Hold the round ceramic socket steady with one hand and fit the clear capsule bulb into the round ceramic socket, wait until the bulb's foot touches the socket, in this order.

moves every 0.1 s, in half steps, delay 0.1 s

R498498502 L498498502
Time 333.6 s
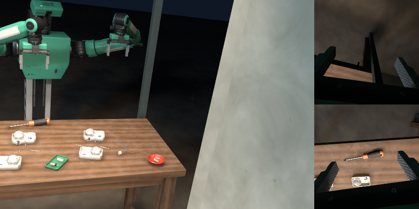C521 R361632651500600500589500545110e280616676 L454622747500600500589500546110e475609828

R500500504500506500500 L496500496500496500500
R506502506500516500492e502484504 L497502488500490500493e496490490
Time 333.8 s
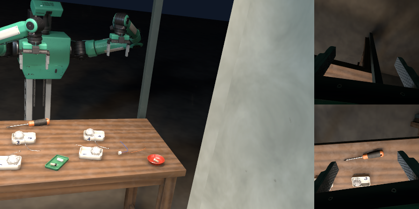C521 R361632651500600500590500544110e281616676 L454622747500600500588500547110e475609828

R514506509500530500500e504468510 L497506478500482500500e493480488
R521506515500544500486e507462514 L497508470500474500493e489472483
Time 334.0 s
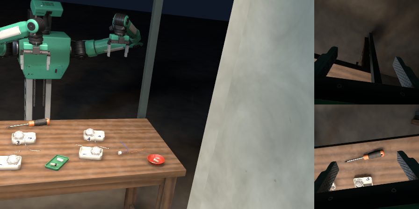C521 R363633652500600500594500534102e280613677 L454623744500600500585500552103e474607827

R529510519500558500500e513452519 L498512458500464498500e485464477
R535514522498572500492e517442525 L499516446500456498491e482460467
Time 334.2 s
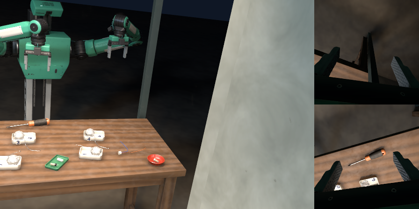C521 R366634654499600500599501513095e282607679 L454625740500600500577500563096e472603825

R537516522498578498500e525460521 L499518440498450500500e484470457
R539516524500582498491e531484514 L499522434498442500490e485482447
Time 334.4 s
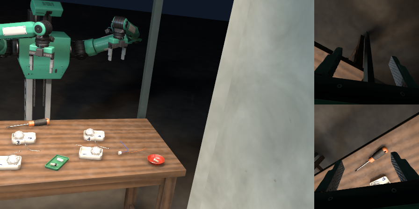C521 R370636656499600499599500483087e284602682 L454627733500600500564500577087e470599821

R539516524500582498500 L499524430500438498500e485486439
R537516522500582500492 L499524430500438498491e483486437
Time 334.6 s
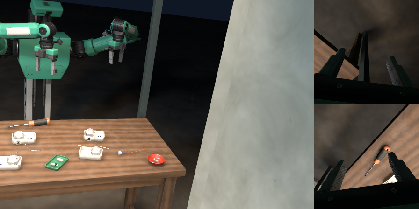C521 R375638658500600499588500453078e287601683 L454630725500600500544500590077e469598814

R535516522500582500500 L497524434498438500500e483490441
R535516522498582500492 L497524436498438500491e481492441
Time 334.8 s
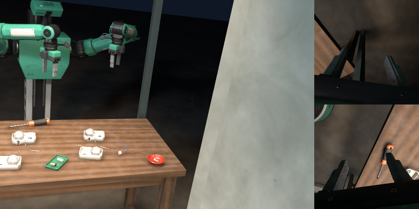C521 R379640660499600500570500428070e291600684 L454633718500600500522500598068e467596808

R533516522498582500500 L497522438498438498500
R533516522500582498492 L499522438498438498491
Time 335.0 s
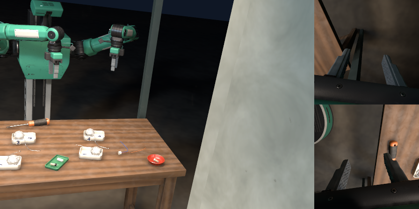C521 R383642663499600499545500411062e294600685 L454635711500600500498500600059e464595802

R533516520500584498500 L499524440498438500500
R531516520500582500492 L499526444500438500490
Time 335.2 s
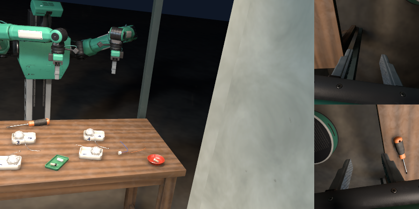C521 R387644665499600500514500401054e298599686 L454638704500600500474500597050e462595796

R529516519498582500500 L499524446500438498500e475500443
R529516519498582500492 L497522446498438498491e473498445
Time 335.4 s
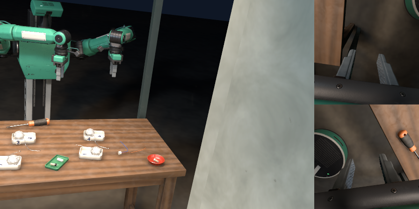C521 R390646666499600500491500400046e300599687 L454641699500600501458499591040e461595793

R527516519500582500500 L496522448498436498500e473502447
R527516517500584500492 L498524452498436500491
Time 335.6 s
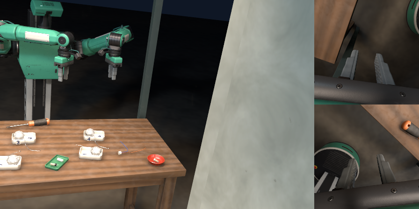C521 R394648669499600500454500411038e304598689 L454644692500600501432500574031e457595785

R525516517498584500500 L498524452498438500500
R525516517498582500500 L498522454500438498500
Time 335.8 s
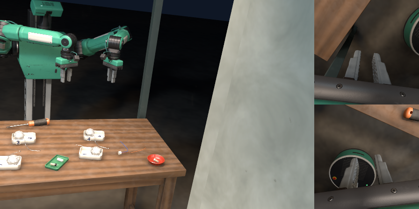C521 R398650670499600500428499430030e307598691 L454647686500600500417500556022e454596780

R523516515500582498500 L498522456500438498500
R521516513500582498500e529496517 L498522458498438500500
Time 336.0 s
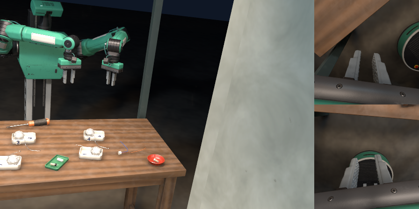C521 R400652672499600500414499449030e309598692 L454649682500600501408500540022e453597777

R521516515500582500500 L498524460498438500500
R521514515498582500497 L498524462498438498500
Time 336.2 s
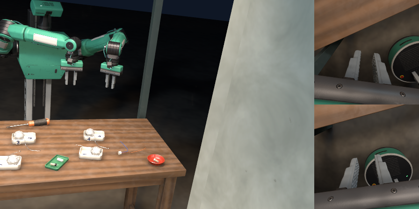C521 R403654673500600501403500477030e311597693 L454652678500600500401499517022e450598772

R519516515498582500500 L498524466500440498500e468518452
R517516513500582500500 L498520468500442498500e468518456
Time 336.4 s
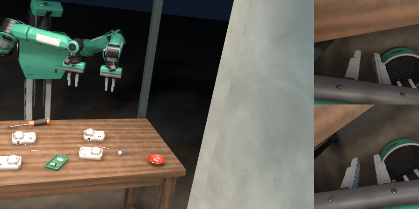C521 R405655674500600500400500509027e314596696 L454655673500600500400500494022e447600768

R517516513500582500500 L495518470498444500500
R518516511500578500500 L497518476498450500500e486534465
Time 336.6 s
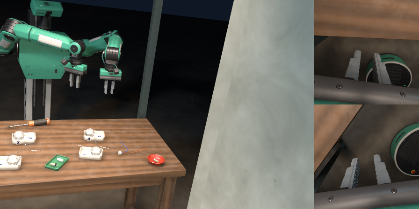C521 R408658676500600500411500546027e318595698 L454658669500600500406500467022e443603762

R516514511500572500500 L499516480500458498500e485536469
R512510509498564500500 L499514484500462498500
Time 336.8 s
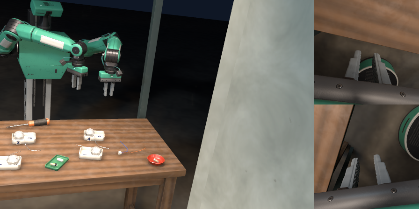C521 R410660677500600501427499569027e320595700 L454660666500600500412500452022e442606759

R508508506498554500500 L497510488500468500500
R506506506500544498500 L496508492500476500500
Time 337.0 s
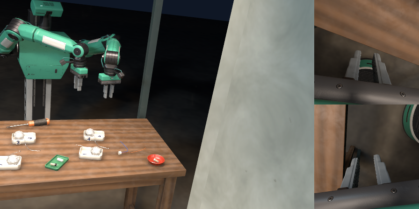C521 R411661677500600500440500580027e321595701 L454661665500600500418500443022e441607758

R504506506500532498500 L496506492498482500500
R500504504500524500500 L498504496498486500500
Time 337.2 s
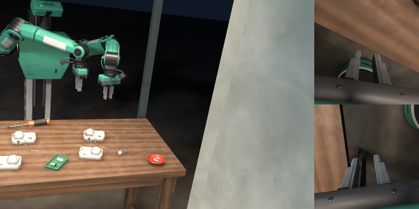C521 R412662678500600500453500588027e322595702 L454662664500600500423500436022e440608757

R500500504500514500500 L498502498500490498500
R498498502
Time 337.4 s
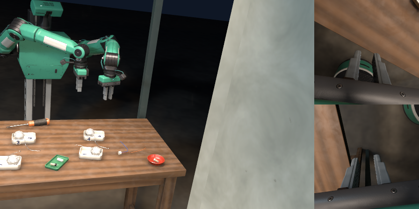C521 R413662678500600500460500592027e323595702 L454663663500600500427500432022e440608756

L496498502500500500500
R496498500500500500500
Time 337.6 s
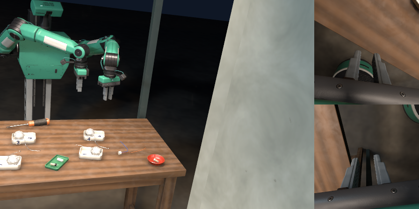C521 R413662678500600500461500592027e323595702 L454663663500600500427500432022e439609756

hold
hold
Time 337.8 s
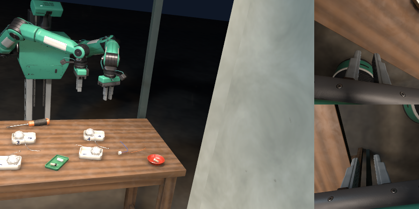C521 R413662678500600500461500592027e323595702 L454663663500600500427500432022e440609756

hold
R494498502 L496494504
L494494504
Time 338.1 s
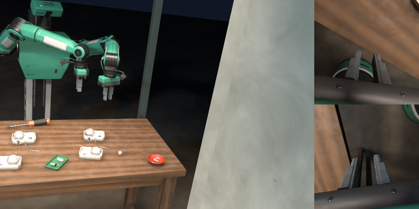C521 R412662678500600500461500592027e323594702 L454662663500600500427500432022e440608756

hold
hold
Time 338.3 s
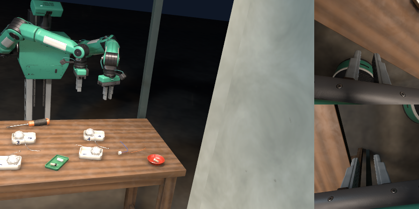C521 R412662678500600500461500592027e322594702 L454662664500600500427500432022e440608756

hold
B501500500
B505499501
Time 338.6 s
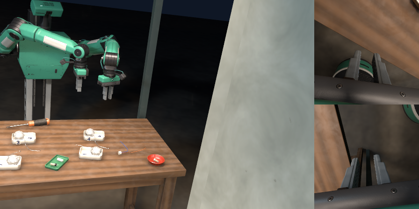C521 R412662678500600500461500592027e323594702 L454662663500600500427500432022e440608756

B510498502
B516496503
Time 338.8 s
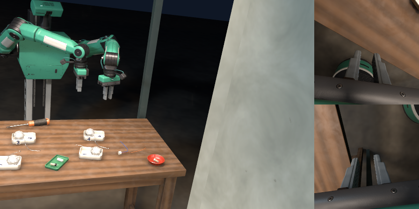C521 R413662677500600500460500592027e324594700 L455662662500600500427500432022e440608754

B522495504
B527494505
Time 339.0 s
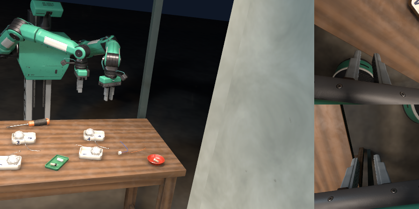C521 R415662674500600500460500592027e324595698 L456662659500600500427500431022e441608753

L498498502 B531493506
B535492507
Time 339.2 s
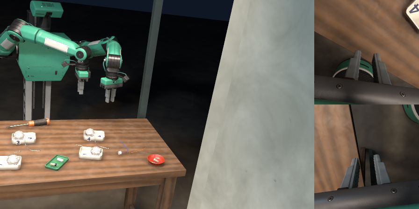C521 R418662667500600500459500591027e328595689 L460662653500600500428500431022e444608745

B540492508
B544491509
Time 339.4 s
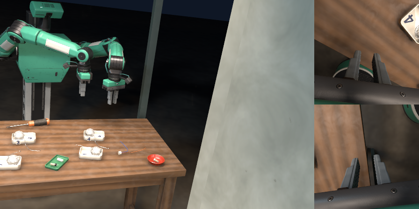C521 R422662660500600500458500591027e332595681 L464662646500600500429500430022e447608738

B547490509
B549489509
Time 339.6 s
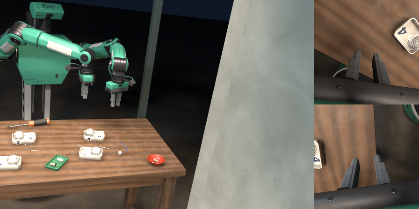C521 R427662651500600500457500590027e337595671 L470662638500600500430500429022e451608730

B552489510
B554489511
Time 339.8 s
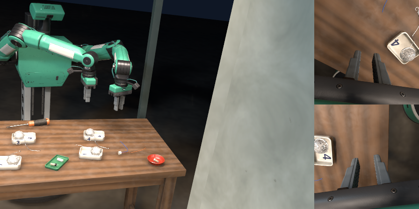C521 R433662641500600500455500589027e342594660 L475662629500600500431500428022e456608721

B555488510
B555488510
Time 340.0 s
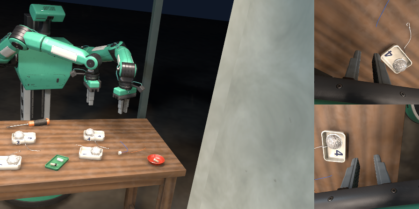C521 R437662634500600500454500589027e345594654 L480662622500600500432500427022e458608716

B556488511
B555488511
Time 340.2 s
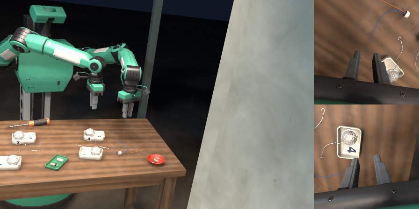C521 R445662621500600500452500588027e354594637 L488662610500600500433500426022e465608701

B555488511
B553489510
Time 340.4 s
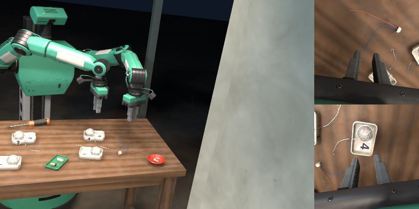C521 R452662611500600500451500587027e360594625 L494662601500600500435500424022e471608692

B550490509
B548490509
